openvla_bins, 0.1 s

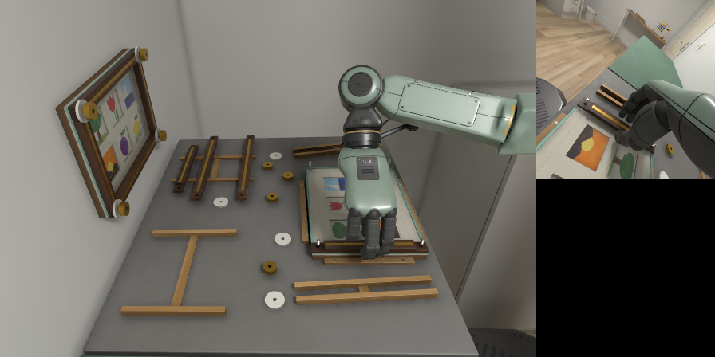R 182 108 669, 4 83 56, -4 56 -82, 28, tips 19 33 149, 30 79 150, 8 79 150, -14 49 79. Base. Camera 1306, -4 -81 -58

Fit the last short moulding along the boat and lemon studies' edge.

128 123 126 128 128 128 62 128 128 128 128 128 128 128 128 128 128 128 128 128 128 128
